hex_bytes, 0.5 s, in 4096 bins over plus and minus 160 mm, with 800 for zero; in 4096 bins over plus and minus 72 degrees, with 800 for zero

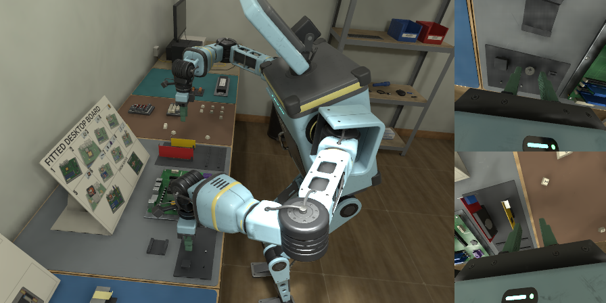R -145 633 1162, 0 100 0, 7 0 100, 36. L -61 727 577, 1 100 -1, 7 1 100, 35. Base. Camera 764, 4 57 82, 100 -7 0

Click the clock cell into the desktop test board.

800800800800800800AB17FC7FB86B7FF80B7F9AD6800800800
